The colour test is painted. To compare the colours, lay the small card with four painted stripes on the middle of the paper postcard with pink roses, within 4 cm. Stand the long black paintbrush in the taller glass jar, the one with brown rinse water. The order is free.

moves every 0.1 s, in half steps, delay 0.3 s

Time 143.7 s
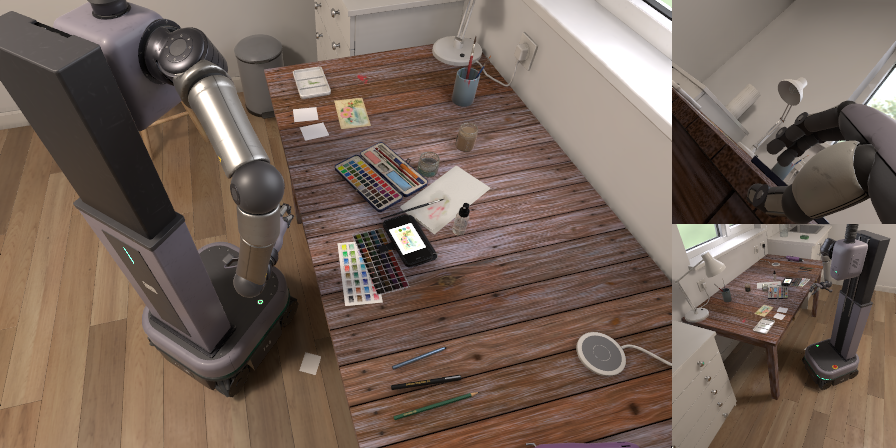C552 R463720428526556579525417550027t513520605i520559605m506559605r491534555e463643383

hold
hold
hold
hold
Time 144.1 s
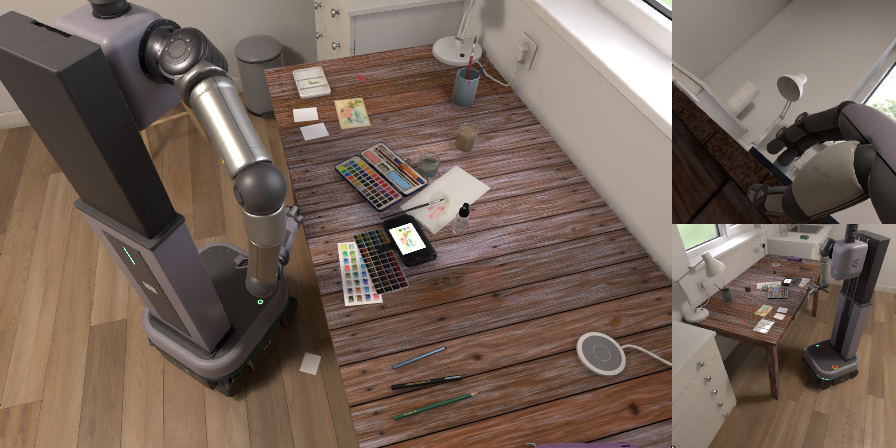C552 R469722430526556579525417550027t513520605i520559605m506559605r491534555e463645384

R500496503t499505500i500496500m500495500
R500494503i500495500
R500494503t500505500i500495500m500495500
R500494503t500505500i500495500m500494500
R498492501t500505500i500495500m500495500
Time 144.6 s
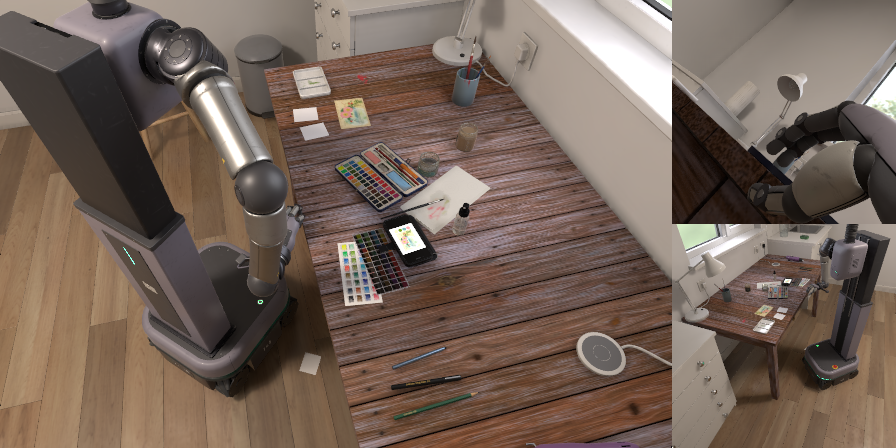C552 R469722430526556579524417551023t513522605i520557605m506557605r491534555e464645385

R498490501t500505500i500494500m500494500
R500488503t500506500i500494500m500494500
R500488503t500505500i500494500m500494500
R500486503t500506500i500494500m500494500
